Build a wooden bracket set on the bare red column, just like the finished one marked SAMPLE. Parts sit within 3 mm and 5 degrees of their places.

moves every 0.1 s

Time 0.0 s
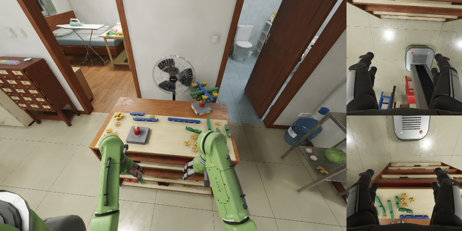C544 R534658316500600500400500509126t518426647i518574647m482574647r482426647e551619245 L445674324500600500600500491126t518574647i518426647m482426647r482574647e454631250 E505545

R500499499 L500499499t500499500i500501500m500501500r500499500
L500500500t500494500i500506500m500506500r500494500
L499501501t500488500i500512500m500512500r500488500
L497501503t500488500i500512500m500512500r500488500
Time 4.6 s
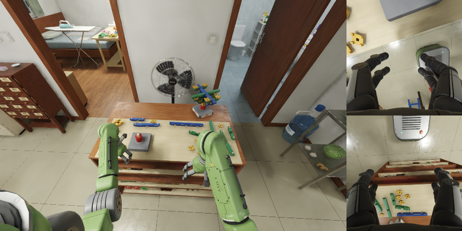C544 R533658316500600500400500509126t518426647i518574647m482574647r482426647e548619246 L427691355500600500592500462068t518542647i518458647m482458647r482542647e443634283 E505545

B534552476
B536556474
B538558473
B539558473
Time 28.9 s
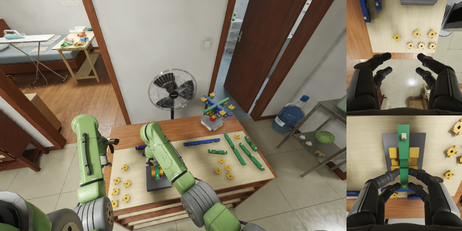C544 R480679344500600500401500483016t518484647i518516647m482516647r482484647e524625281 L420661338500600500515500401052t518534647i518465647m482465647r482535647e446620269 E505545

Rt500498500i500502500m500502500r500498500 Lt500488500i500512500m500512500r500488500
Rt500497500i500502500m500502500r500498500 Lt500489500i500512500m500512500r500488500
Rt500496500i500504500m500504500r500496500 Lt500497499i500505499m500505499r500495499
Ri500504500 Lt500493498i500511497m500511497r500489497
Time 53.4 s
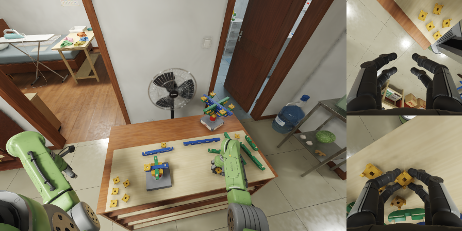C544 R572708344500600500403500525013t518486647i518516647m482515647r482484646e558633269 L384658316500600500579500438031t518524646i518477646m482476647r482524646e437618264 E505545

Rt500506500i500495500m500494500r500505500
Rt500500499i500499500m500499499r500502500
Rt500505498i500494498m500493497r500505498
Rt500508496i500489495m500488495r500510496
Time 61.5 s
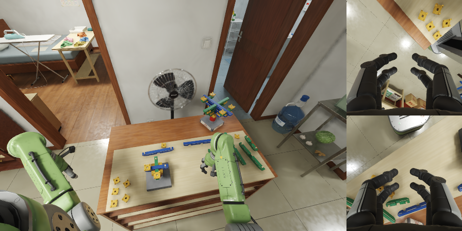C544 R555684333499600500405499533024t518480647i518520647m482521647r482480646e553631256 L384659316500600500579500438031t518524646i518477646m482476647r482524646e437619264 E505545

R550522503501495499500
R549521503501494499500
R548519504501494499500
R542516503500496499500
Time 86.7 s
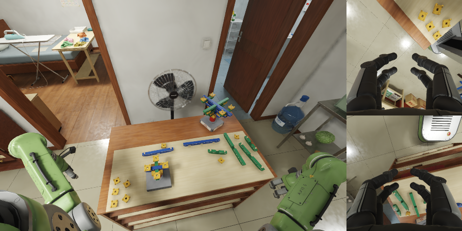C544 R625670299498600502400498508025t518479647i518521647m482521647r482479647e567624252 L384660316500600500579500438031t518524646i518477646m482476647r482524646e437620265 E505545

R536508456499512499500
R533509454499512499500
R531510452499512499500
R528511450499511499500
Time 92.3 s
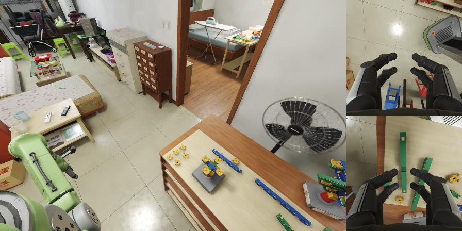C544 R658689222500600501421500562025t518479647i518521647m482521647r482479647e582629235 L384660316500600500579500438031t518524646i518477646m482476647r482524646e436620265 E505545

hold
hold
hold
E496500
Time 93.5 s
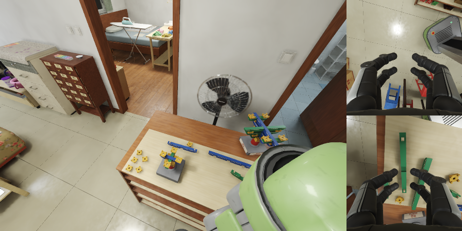C544 R645689297500600501402500517025t518479647i518521647m482521647r482479647e572629272 L358660251500600500598500483031t518524646i518477646m482476647r482524646e429620230 E476545

hold
hold
hold
hold
R501505500
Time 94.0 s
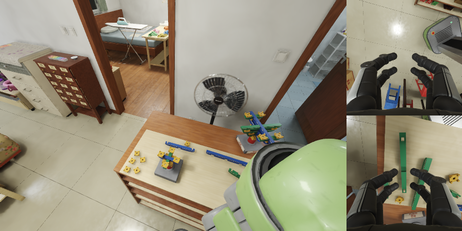C544 R643689301500600501401500515025t518479647i518521647m482521647r482479647e571629274 L358660247500600500599500485031t518524646i518477646m482476647r482524646e429620228 E475545

R501512501
R501518502
R502520503
R501517502500500500500
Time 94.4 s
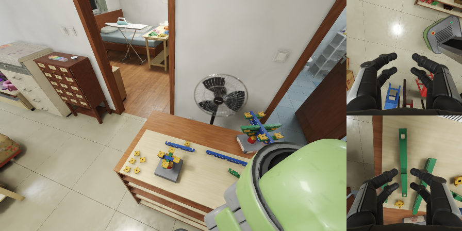C544 R644696302500600501401500515025t518479647i518521647m482521647r482479647e572631275 L358660247500600500599500485031t518524646i518477646m482476647r482524646e429620228 E475545

R500512500
hold
R500501499
hold
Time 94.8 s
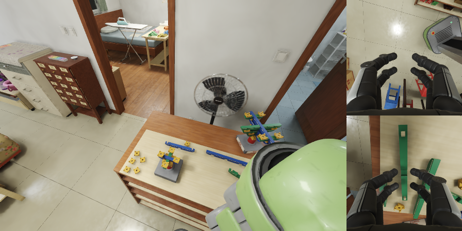C544 R644700302500600501401500515025t518479647i518521647m482521647r482479647e572632275 L358660247500600500599500485031t518524646i518477646m482476647r482524646e429620228 E475545

hold
R500506500
R500512500499500500500
R500515499
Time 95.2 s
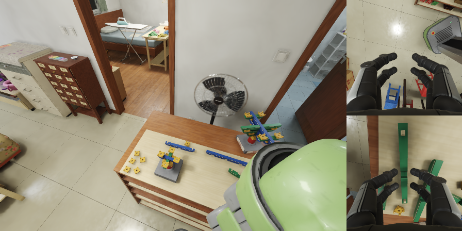C544 R644703302500600500401500515025t518479647i518521647m482521647r482479647e572632275 L358660247500600500599500485031t518524646i518477646m482476647r482524646e429620228 E475545

R500516499
R500513500
R500508500
R499504499
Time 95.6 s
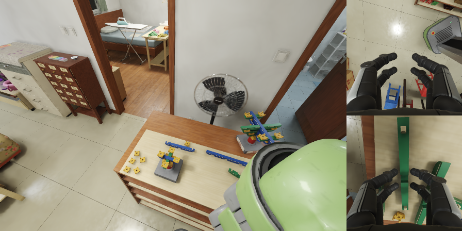C544 R644708302500600500401500515025t518479647i518521647m482521647r482479647e573634276 L358660247500600500599500485031t518524646i518477646m482476647r482524646e429620228 E475545

hold
hold
Rt500503500i500497500m500497500r500503500
Rt500505500i500495500m500495500r500506500
Rt500505500m500495500
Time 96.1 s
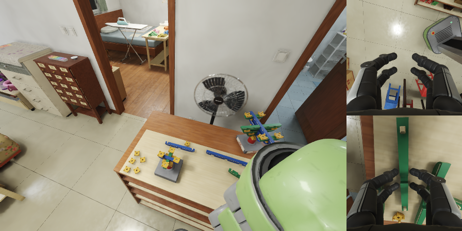C544 R644708302500600500401500515021t518482647i518519647m482519647r482481647e573634275 L358660247500600500599500485031t518524646i518477646m482476647r482524646e429620228 E475545

Rt500505500i500495500m500495500r500506500
Rt500505500i500495500m500495500r500506500
Rt500501500i500499500m500498500r500501500
Rt500506498i500492497m500492497r500508497
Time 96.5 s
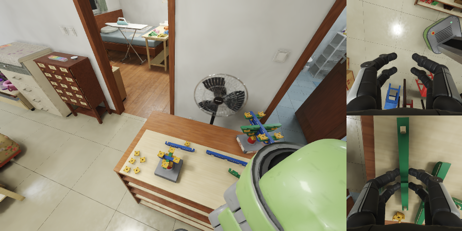C544 R644708302500600500401500515015t518485648i518516647m482516647r482484648e573634275 L358660247500600500599500485031t518524646i518477646m482476647r482524646e429620228 E475545

Rt500511495i500485493m500485493r500516493
Rt500515493i500479491m500479491r500521490
Ri500480491m500481491
hold
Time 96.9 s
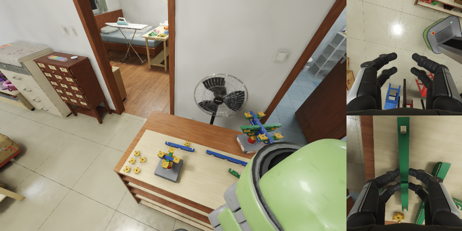C544 R644708302500600500401500515012t518486646i518515646m482515646r482486646e573634275 L358660247500600500599500485031t518524646i518477646m482476647r482524646e429620228 E475545

Rt500513494
hold
R500498499
R500492499
R500485500
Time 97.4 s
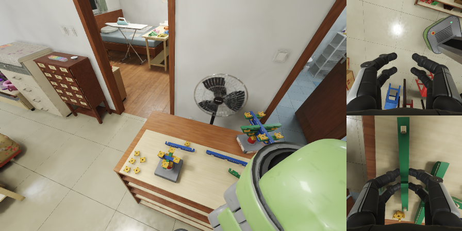C544 R644706302500600500401500515012t518486646i518515646m482514646r482486646e572634275 L358660247500600500599500485031t518524646i518477646m482476647r482524646e429620228 E475545

R498481501
R494479503
R482482511
R471483519500501500500
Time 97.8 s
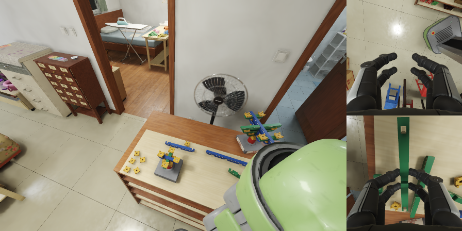C544 R638698306500600500401500515012t518486646i518515646m482514646r482486646e569632275 L358660247500600500599500485031t518524646i518477646m482476647r482524646e429620228 E475545

R462484526500502501500
R458483531500502501500
R457484534500502501500
R458484535500502501500
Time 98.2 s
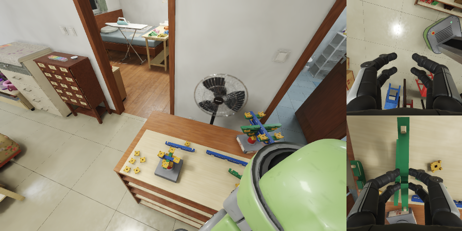C544 R621691319500600500402501518012t518486646i518515646m482514646r482486646e559633275 L358660247500600500599500485031t518524646i518477646m482476647r482524646e429620228 E475545

R458485534500502501500
R458485534500502501500
R458484533501502501500
R457484532501502501500
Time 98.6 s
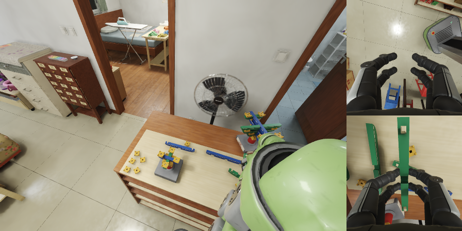C544 R603684334501600500402501521012t518486646i518515646m482514646r482486646e553632276 L358660247500600500599500485031t518524646i518477646m482476647r482524646e429620228 E475545

R456484531500502501500
R454485530500502501500
R453485528501502501500e492495507
R451485525501503501500e492494507
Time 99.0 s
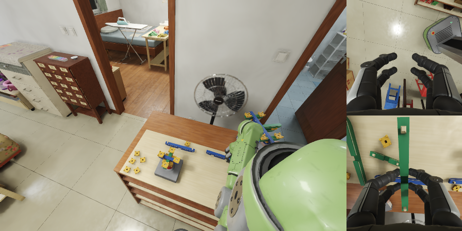C544 R583678347501600500403501524012t518486646i518515646m482514646r482486646e550631279 L358661247500600500599500485031t518524646i518477646m482476647r482524646e429621228 E475545

R450486522e492494507 Le500500500
R449486519500502501500
R448486515500502501500
R446487512501502501500
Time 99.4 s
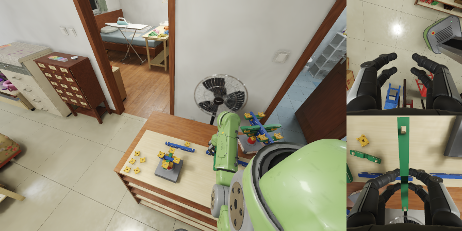C544 R561673355501600500404501527012t518486646i518515646m482514646r482486646e546629282 L358661247500600500599500485031t518524646i518477646m482476647r482524646e429621228 E475545

R446488509501502501500
R445489505500502501500
R444490502500502501500
R445491499500502501500
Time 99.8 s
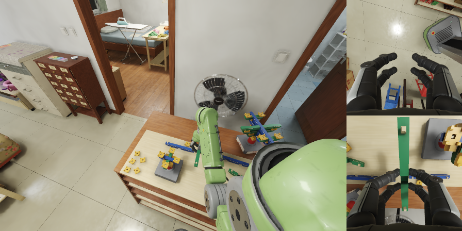C544 R537669357501600500405501530012t518486646i518515646m482514646r482486646e541629283 L358661247500600500599500485031t518524646i518477646m482476647r482524646e429621228 E475545

R445492495500502501500
R445493492500502501500
R446495490500502501500
R447497488500502502500
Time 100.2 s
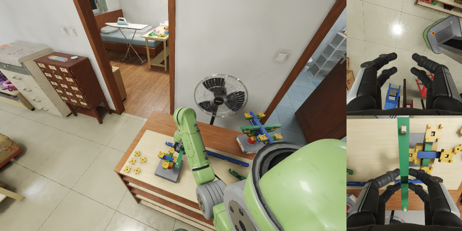C544 R513666354501600500406501533012t518486646i518515646m482514646r482486646e536628285 L358661247500600500599500485031t518524646i518477646m482476647r482524646e429621228 E475545

R454499487500502502500
R463501488500501501500
R474503491
R485504494
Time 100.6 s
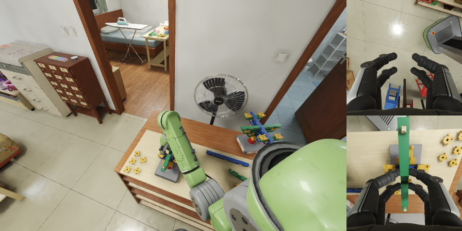C544 R498667350501600500406501534012t518486646i518515646m482514646r482486646e531630285 L358661247500600500599500485031t518524646i518477646m482476647r482524646e430621228 E475545

R494503497
hold
hold
hold
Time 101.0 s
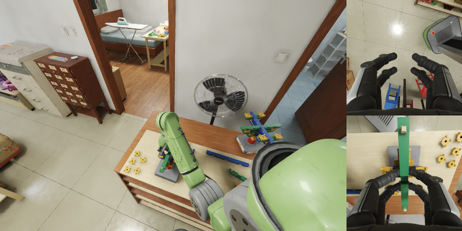C544 R497668349500600500406500534012t518486646i518515646m482514646r482486646e531631285 L358661247500600500599500485031t518524646i518477646m482476647r482524646e429621228 E475545

R501499499
hold
hold
R502499499
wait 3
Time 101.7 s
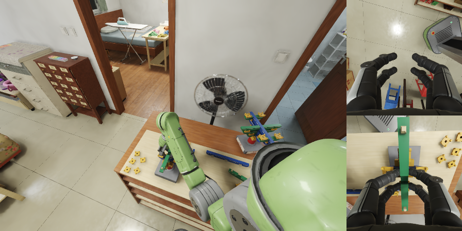C544 R497668349500600500406500534012t518486646i518515646m482514646r482486646e531631285 L358661247500600500599500485031t518524646i518477646m482476647r482524646e429621228 E475545

R501502499500501500500
R501505499500502501500
R501508499500502501500
R501510500
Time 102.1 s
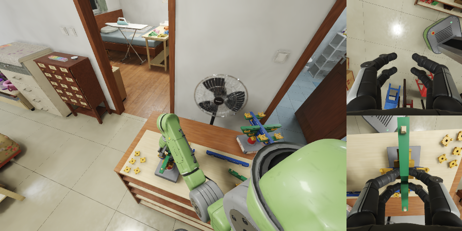C544 R497670349499600500407499536012t518486646i518515646m482514646r482486646e531632284 L358661247500600500599500485031t518524646i518477646m482476647r482524646e430621228 E475545

R501508500
R501505499
R501501499500499500500
hold
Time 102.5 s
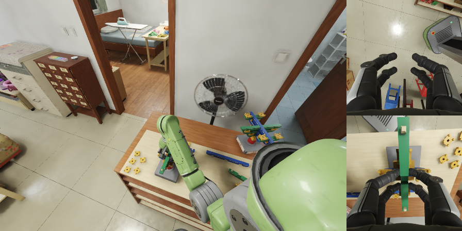C544 R497672349499600500407500536012t518486646i518515646m482514646r482486646e531634284 L358661247500600500599500485031t518524646i518477646m482476647r482524646e429621228 E475545

R501500500500499500500
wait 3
Rt500510496i500485494m500486494r500515494
Rt500503498i500495498m500495498r500505498
Rt500499500i500501500m500501500r500499500
Rt500499500i500501500m500501500r500499500
Rt500498500i500502500m500502500r500498500
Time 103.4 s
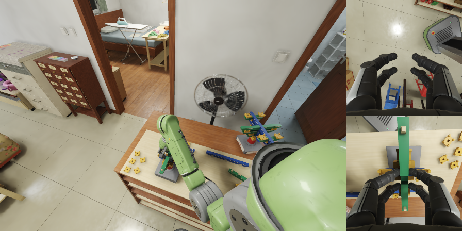C544 R497672350499600500406500535017t518484647i518517646m482517646r482484647e531634285 L358661247500600500599500485031t518524646i518477646m482476647r482524646e429621228 E475545

Rt500498500i500502500m500502500r500498500
Rt500495500i500505500m500504500r500495500
Ri500504500
Ri500502500
hold
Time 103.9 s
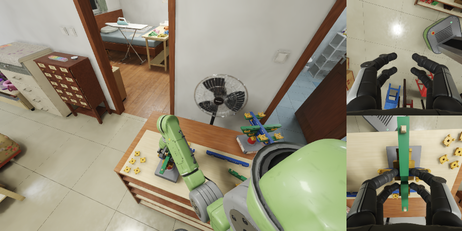C544 R497673349499600500406500535025t518480647i518521646m482520646r482480647e531634284 L358661247500600500599500485031t518524646i518477646m482476647r482524646e430621228 E475545

R501498499t500497500i500502500m500503500r500497500
R501493499t500497500i500503500m500503500r500497500
R501486499m500503500
R501481501
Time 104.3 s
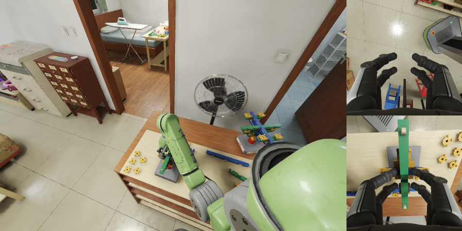C544 R497671349499600500406499535030t518477647i518523647m482523647r482477647e531632285 L358661247500600500599500485031t518524646i518477646m482476647r482524646e430621228 E475545

R500480504500499500500
R498484511500494500500
R496489519500489500500t500503500i500497500m500497500r500503500
R495494523500485500500t500504499i500495499m500495499r500506498
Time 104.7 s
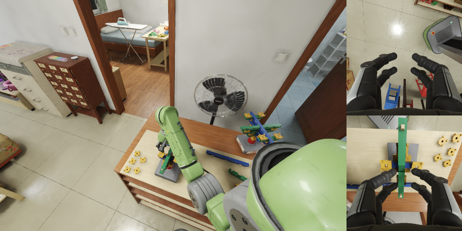C544 R496663355500600500404500527030t518477647i518523647m482523647r482477647e529627290 L358661247500600500599500485031t518524646i518477646m482476647r482524646e429621228 E475545

R495497524500482500500t500502500i500498500m500498500r500502500
R496499524501481500500t500504499i500495499m500495499r500506499
R496501523501481501500t500500501i500501501m500501501r500499501
R496503522501482501500
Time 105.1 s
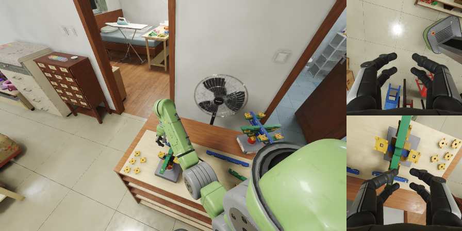C544 R494663365500600499400500500022t518481646i518519646m482519646r482482646e525623299 L358661247500600500599500485031t518524646i518477646m482476647r482524646e430621228 E475545

R496505522501482500500
R497508521501481500500t500499500i500501500m500501500
R498510521501481501500
R499512520501481501500
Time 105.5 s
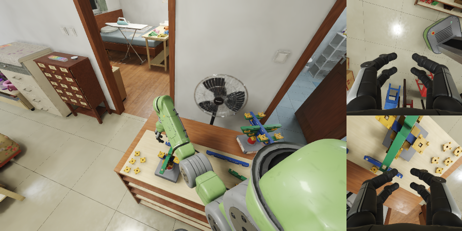C544 R492666374500600499404500472026t518479647i518521647m482521647r482480647e523622307 L358661247500600500599500485031t518524646i518477646m482476647r482524646e430621228 E475545

R499514519501482500500
R500516518501482500500
R502517516501481501500
R504518514501481501500
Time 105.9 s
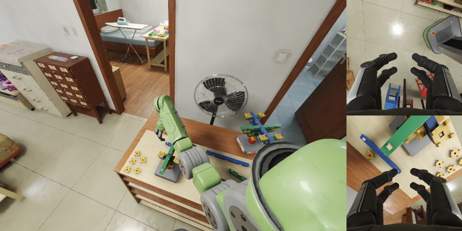C544 R492673383500600499416499446026t518479647i518521647m482521647r482480647e521620313 L358661247500600500599500485031t518524646i518477646m482476647r482524646e430621228 E475545

R504519513501481501500
R505521511501482500500
R507522510501482500500
R508522508501481501500
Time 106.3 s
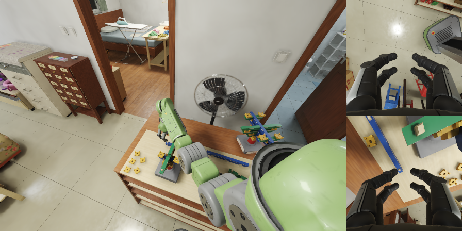C544 R493681387501600499431499428026t518479647i518521647m482521647r482480647e521620317 L358661247500600500599500485031t518524646i518477646m482476647r482524646e430621228 E475545

R509522506501481501500
R510522504501481500500
R511522503501482500500
R511522501501484501500
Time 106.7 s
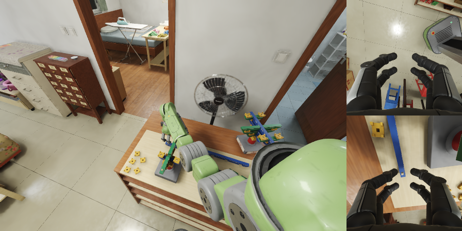C544 R497692391500600499457499409026t518479647i518521647m482521647r482480647e523621318 L358661247500600500599500485031t518524646i518477646m482476647r482524646e430621228 E475545

R511521500501487501500
R510518500501492500500
R507514499
R504507499
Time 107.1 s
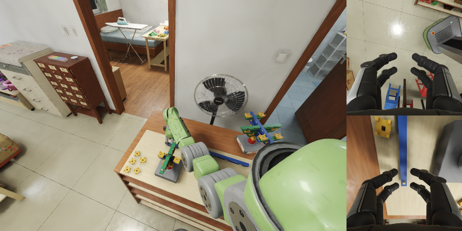C544 R501700391500600500470500405026t518479647i518521647m482521647r482480647e524623319 L358661247500600500599500485031t518524646i518477646m482476647r482524646e430621228 E475545

hold
R501499499
hold
R501500499e500508500
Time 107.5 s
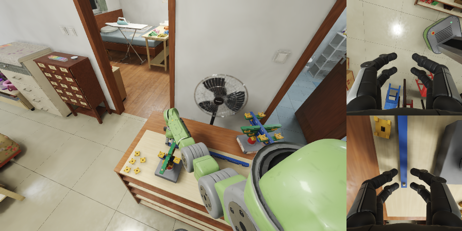C544 R501701391500600500469500405026t518479647i518521647m482521647r482480647e524623319 L358661247500600500599500485031t518524646i518477646m482476647r482524646e430621228 E475545

R501505499e500508501
R502511499500501500500e500503502
R502513500
R502515498
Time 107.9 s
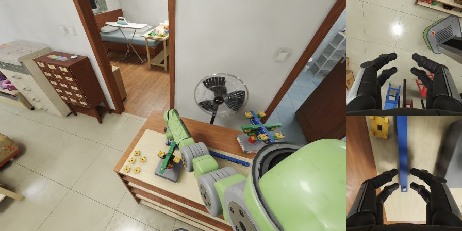C544 R501704391500600500469500405026t518479647i518521647m482521647r482480647e524623319 L358659247500600500599500485031t518524646i518477646m482476647r482524646e429620228 E475545

R501511499
R501507499
R501503499
hold
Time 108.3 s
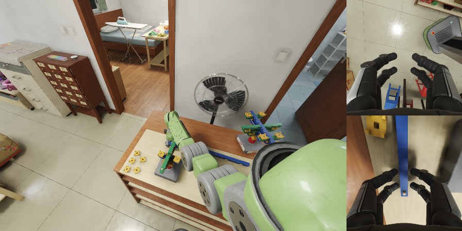C544 R502707391500600500468500405026t518479647i518521647m482521647r482480647e524624320 L358659247500600500599500485031t518524646i518477646m482476647r482524646e429620228 E475545

hold
Rt500503500i500497500m500497500r500503500
Rt500505500i500495500m500495500r500505500
Rt500505500i500495500m500495500r500505500
Rt500505500i500495500m500495500r500506500
Rt500505500i500495500m500495500r500506500
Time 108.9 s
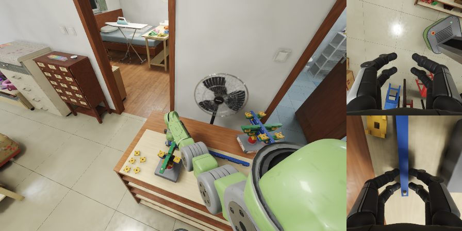C544 R502707391500600500468500405016t518484647i518516647m482516647r482484647e524624320 L358659247500600500599500485031t518524646i518477646m482476647r482524646e429620228 E475545

Rt500501500i500495500m500499500r500501500
Rt500505498i500493497m500492497r500507497
Rt500510495i500485493m500485493r500515493
R500500499t500515493i500480490m500479490r500521490
Rm500480491
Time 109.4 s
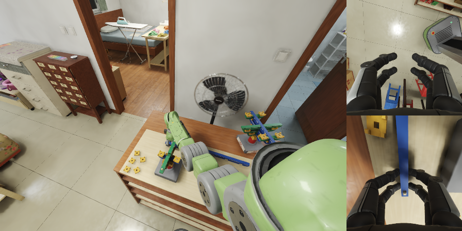C544 R501707391500600500468500405013t518486646i518514646m482515646r482486646e524624320 L358659247500600500599500485031t518524646i518477646m482476647r482524646e429620228 E475545

hold
Rm500481492
hold
R501498499
R501493499
R501486499
R501481499
